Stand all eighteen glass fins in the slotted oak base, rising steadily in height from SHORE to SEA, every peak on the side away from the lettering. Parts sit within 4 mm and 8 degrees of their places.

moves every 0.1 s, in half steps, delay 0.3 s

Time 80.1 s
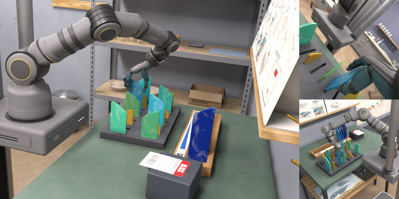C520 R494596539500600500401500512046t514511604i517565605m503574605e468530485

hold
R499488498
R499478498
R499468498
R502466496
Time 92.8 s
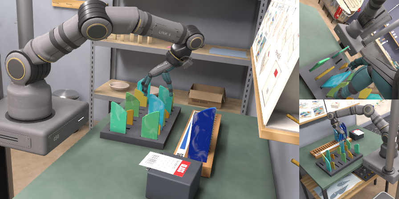C520 R513587504509599507401509511074t513496605i517582605m504583605e464527470

R502534499
R499546498498500501500
R499546498
R499538498t500503500i500498500m500497500
R499524498t500505500i500495500m500495500
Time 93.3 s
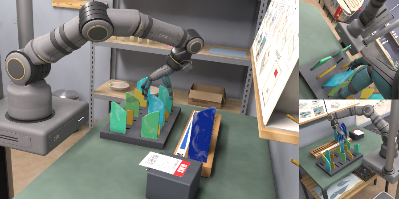C520 R514591504509599507401509511074t513496605i517582605m504583605e465528470

R499514498m500495500
Rt499500500i501500500m500499500
Rt500505500i500497500m500498500
Rt500502500i500498500
Rt500507500i500493500m500493500
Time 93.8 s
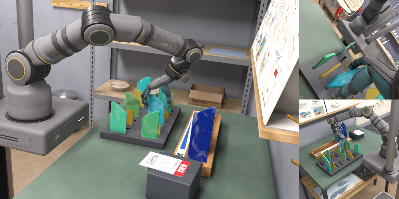C520 R513598504509599506401508511065t513501605i517578605m504578605e466530470

Rt500511500i500489500m500488500
Ri500489500m500489500
Rt500502500i500501500m500501500
Rt500507500i500501500m500499499
Rt500514499i500496500m500496499
hold
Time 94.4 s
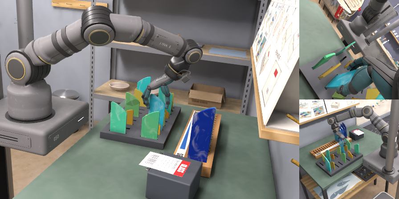C520 R513598504509599506401508511051t513507605i518569606m504572606e466530470

Rt500515498i500491499m500489499
Rt500515497i500492498m500486498
Rm501485498
Rt499514498
hold
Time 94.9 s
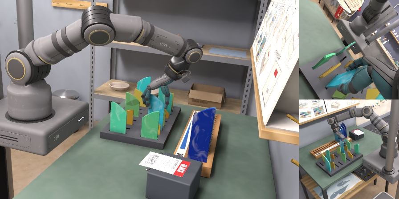C520 R513598504509599506401508511045t514511605i518562605m503574605e466530470

R502494499
R502486499
R500474500
R499466498
R500464497500506500500
R505468494500514500500
